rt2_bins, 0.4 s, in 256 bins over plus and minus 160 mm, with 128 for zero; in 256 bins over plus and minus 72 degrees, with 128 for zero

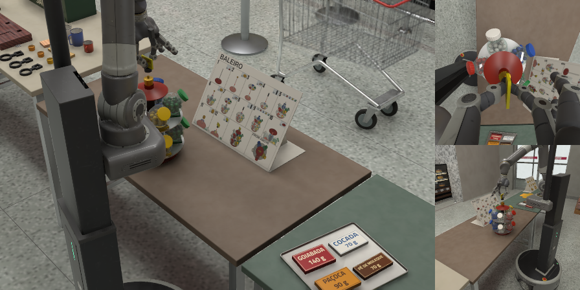R 289 363 397, 10 3 -99, 95 29 10, 0, tips 0 -12 175, 30 95 176, 0 10 177, -30 108 170. Base. Camera -460 -1587 1493, 38 72 -58, 88 -47 -1

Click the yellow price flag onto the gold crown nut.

0 128 128 120 129 128 129 255 128 128 128 128 128 128 128 128 128 128 128 128 128 128 128
